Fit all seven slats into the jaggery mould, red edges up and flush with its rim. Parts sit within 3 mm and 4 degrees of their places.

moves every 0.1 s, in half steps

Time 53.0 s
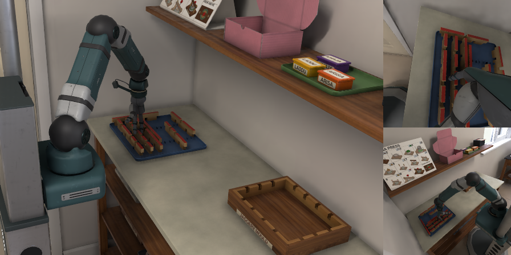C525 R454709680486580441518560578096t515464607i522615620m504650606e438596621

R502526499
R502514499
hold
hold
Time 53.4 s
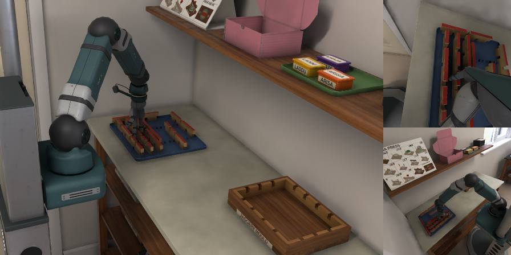C525 R454713680486580441518560578096t515464607i522615620m504650606e438598623

hold
R509500498500484500500i499514487m500482504
R516500497500468500500i499515487m500481502
R521500497500462500500
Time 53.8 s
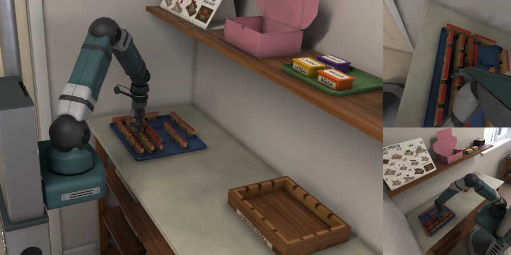C525 R456713680494580440507560579096t515464607i522624612m502636607e439598623

R521500497500462500500i499508492m502492498
R521498500500460500500i498507494m503493501
R523498502500460500500i497506494m504493502
R521500503500462500500i496506495
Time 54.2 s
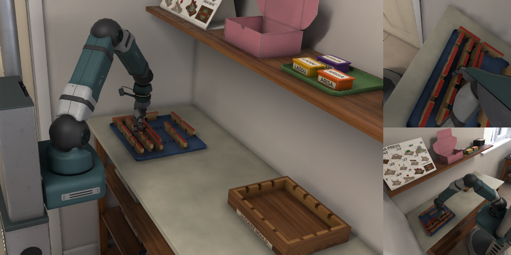C525 R461713680511580441485560578096t515464607i524628608m501632605e440599623

R520500504500464500500i496506495m505494503
R513496502500476500500i495505496m506494504
R506492500i494504496
R500482500m507495504
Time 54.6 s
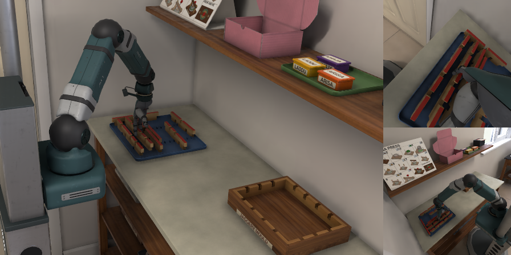C525 R464712681519580443474561575096t515464607i524630606m501630607e441599624

R500472500i493504497m507495504
R500460500i492504497m508495504
R502450499m508495504
R505444488500508500500i491503497
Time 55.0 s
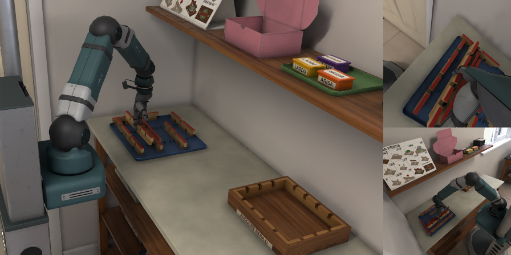C525 R464704680519580443474560575096t515464607i524630607m502630608e440596621

R512442474500516500500m509495504
R522452449500530500500i490503496
R531462429500542500500i490503497m510495503
R541474412500554500500i489503496
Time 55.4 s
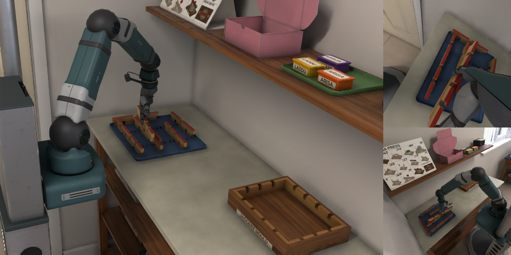C525 R469695669505580440493560580096t515464607i524630607m502630609e440589611

R547480404500562500500i488504496m511495502
R550486402500566500500
R551488403500568500500i487504496
R554490406500568500500i487503496m512495502
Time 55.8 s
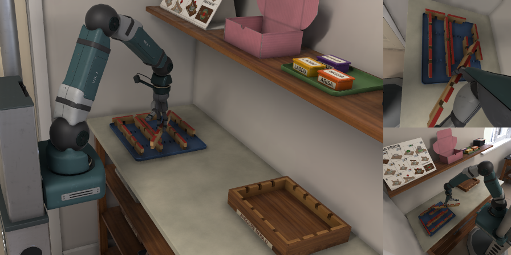C525 R478692649477580444530560574096t515464607i524630607m502630608e441583598

R556492412500568500500i486503496
R557494416500568500500
R561494418498568501500i485503496m513495502
R565496423500568500500
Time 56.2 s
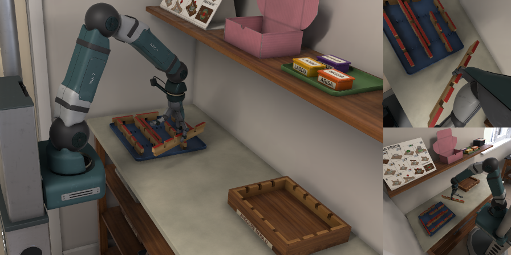C525 R487691635456580459558560555096t515464607i524630607m502630608e443580588

R569498424500568500500i485502496m514494502
R574498426500568500500i484502495
R578500428500568500500m515494502
R582502429500568500500i483502495
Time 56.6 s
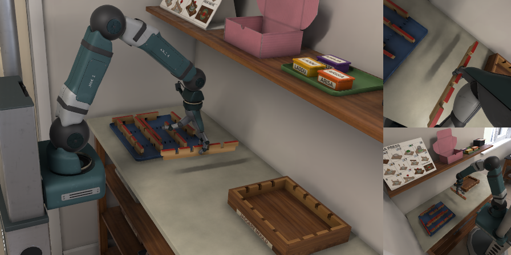C525 R503690619441580488578561516096t515464607i523630607m502630608e448581583

R586502431500568500500i483502495
R592504432502568499500m516495502
R595506429502568499500i482502495
R599508428500568500500m517495502
